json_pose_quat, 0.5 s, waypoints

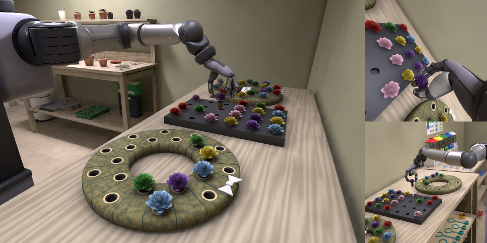R 307 -536 990, 0 0 -100, 14 -99 0, 38, tips 13 12 104, 20 63 105, 5 63 105, -8 35 49. Base. Camera -339 -690 1177, 84 37 -39, 40 -91 1
{"arm": {"position": [0.307, -0.536, 0.990], "rotation": [0.000, -0.998, -0.068, -0.002], "gripper": 0.038, "thumb": [0.013, 0.012, 0.104], "index": [0.020, 0.063, 0.105], "middle": [0.005, 0.063, 0.105], "ring": [-0.008, 0.035, 0.049]}, "base": [0.000, 0.000, 0.000]}

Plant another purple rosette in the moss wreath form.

{"arm": {"position": [0.153, -0.581, 0.969], "rotation": [-0.001, -0.981, 0.193, -0.001], "gripper": 0.023, "thumb": [0.013, 0.017, 0.104], "index": [0.020, 0.061, 0.105], "middle": [0.005, 0.060, 0.105], "ring": [-0.008, 0.034, 0.050]}}
